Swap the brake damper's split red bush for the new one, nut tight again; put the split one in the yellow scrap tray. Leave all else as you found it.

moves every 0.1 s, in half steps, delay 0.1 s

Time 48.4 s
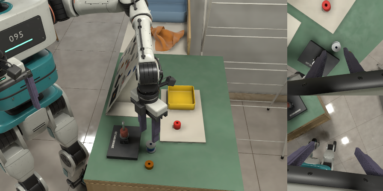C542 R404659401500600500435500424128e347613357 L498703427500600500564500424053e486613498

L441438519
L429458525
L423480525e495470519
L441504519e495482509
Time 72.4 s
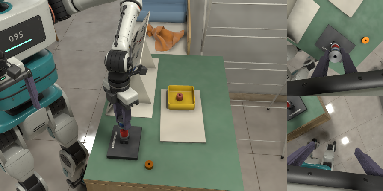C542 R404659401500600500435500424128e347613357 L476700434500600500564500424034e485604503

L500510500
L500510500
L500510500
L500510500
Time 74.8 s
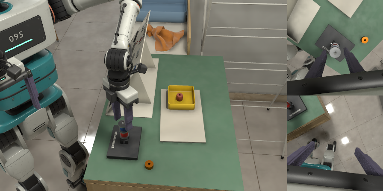C542 R404659401500600500435500424128e347613357 L476697434500600500564500424054e485603503

L536470459
L551498441e489518450
L559520430e487536433
L562542429e485550429
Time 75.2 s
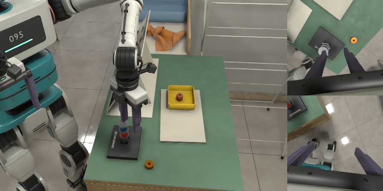C542 R404659401500600500435500424128e347613357 L485692424499600500564501424054e483603498

L557556436
L547572445
L537582458
L524574473
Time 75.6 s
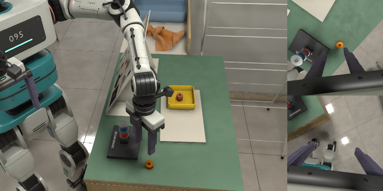C542 R404659401500600500435500424128e347613357 L496705411499600501565502424054e479617482

L513556487
L504532495
hold
hold
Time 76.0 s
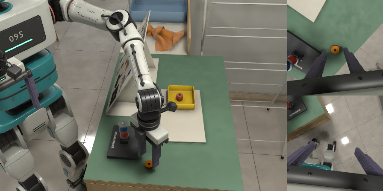C542 R404659401500600500435500424128e347613357 L498715408499600500564501424054e477627477

hold
L502516501
L502534501
L500542500
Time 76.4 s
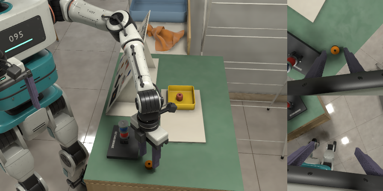C542 R404659401500600500435500424128e347613357 L498718409500600500564500424054e477627477

L498538499
L500522500e495506493
Le497494497
hold
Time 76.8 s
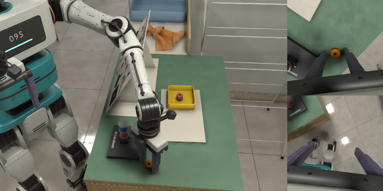C542 R404659401500600500435500424128e347613357 L498724409500600500564500424054e476631476

L500502500500500500470
hold
hold
hold
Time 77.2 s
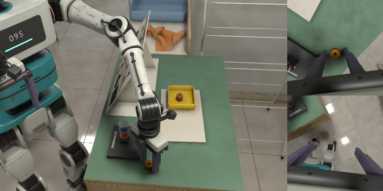C542 R404659401500600500435500424128e347613357 L498724408500600500564500424051e476631475

hold
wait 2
L500498500500500500493
L500498500500500500504
L500500500
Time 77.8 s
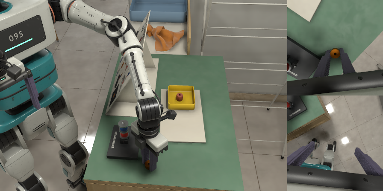C542 R404659401500600500435500424128e347613357 L498724408500600500564500424029e476631475

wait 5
L500490500
L500476500
L497446503
L492420509
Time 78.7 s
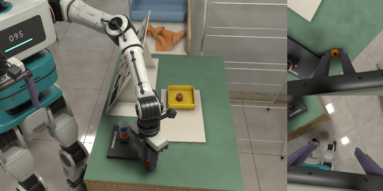C542 R404659401500600500435500424128e347613357 L498722408500600500564500424029e476630476

L482408522
L471410533e516424547
L461418545
L451432558
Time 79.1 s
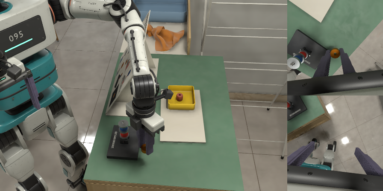C542 R404659401500600500435500424128e347613357 L494703413501600499564499423029e480615484

L442448566
L439464572e508450566
L443486567
L452504556
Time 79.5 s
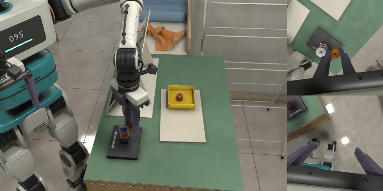C542 R404659401500600500435500424128e347613357 L483691426501600499564499423029e483602499

L471512533
L490512512
hold
hold
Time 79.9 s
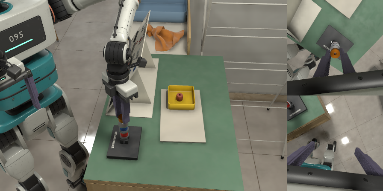C542 R404659401500600500435500424128e347613357 L476693434500600500564500423029e484600505

hold
hold
L501502498
L501504498
L500508500
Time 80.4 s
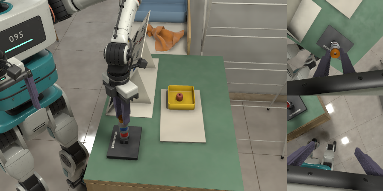C542 R404659401500600500435500424128e347613357 L476693434500600500564500424029e484600504

L500510500
L500510500
L500510500
hold
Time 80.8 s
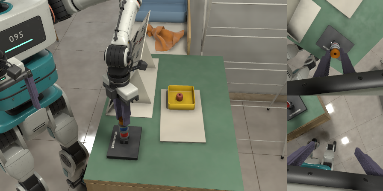C542 R404659401500600500435500424128e347613357 L476695434500600500564500424029e484601504

hold
L501500498500532500500
L501500498500568500500e505508504
L501500498500588500500
